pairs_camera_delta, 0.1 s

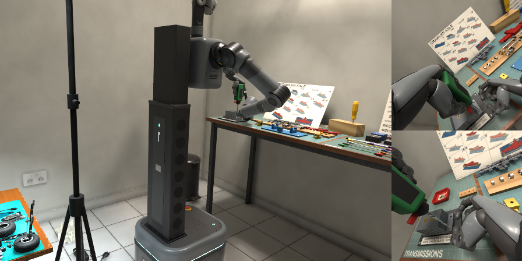R 293 -95 1905, -59 29 76, 81 20 55, 6, tips 17 30 108, 25 62 109, 6 44 74, -13 40 67. L 284 -236 1907, 2 98 21, -85 12 -51, 36, tips 17 -18 123, 26 -70 124, 6 -70 125, -16 -87 121. Base. Camera 1135, 5 -98 -21

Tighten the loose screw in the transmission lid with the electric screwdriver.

R: position x=+0 y=+0 z=+0 grip=+1 thumb thumb_x=+0 thumb_y=-1 thumb_z=+0 index index_x=+0 index_y=+0 index_z=+0 middle middle_x=+0 middle_y=+0 middle_z=+0 ring ring_x=+0 ring_y=+0 ring_z=+1 | L: position x=-1 y=+11 z=+2 rotation rx=+0.0 ry=-0.1 rz=+0.2 grip=-15 thumb thumb_x=+6 thumb_y=-37 thumb_z=-12 index index_x=-2 index_y=+23 index_z=-8 middle middle_x=+0 middle_y=+15 middle_z=-6 ring ring_x=+0 ring_y=+0 ring_z=+0 | base forward=+0 left=+0 turn_left=+0.0
